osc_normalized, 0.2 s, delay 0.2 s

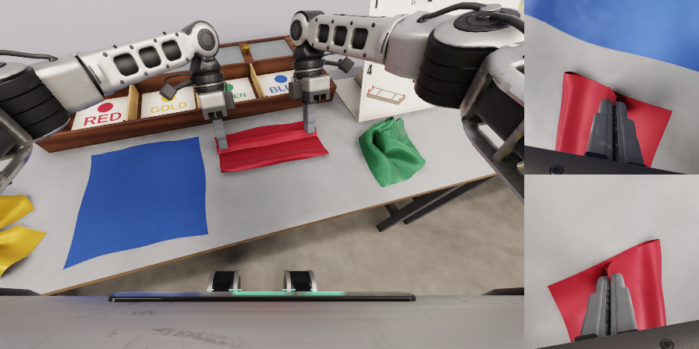R 488 -121 23, -48 -12 -87, -84 -22 50, 2. L 436 95 23, -48 -13 -87, 84 22 -50, 2. Base. Head 0 58. Camera 109 0 406, 53 0 -85, 0 -100 0

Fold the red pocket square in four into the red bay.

[0.030, 0.009, 0.004, 0.022, -0.090, 0.000, 0.73, 0.030, 0.008, 0.004, 0.020, -0.104, 0.000, 0.73, 0.000, 0.000, 0.000, 0.000, 0.000]
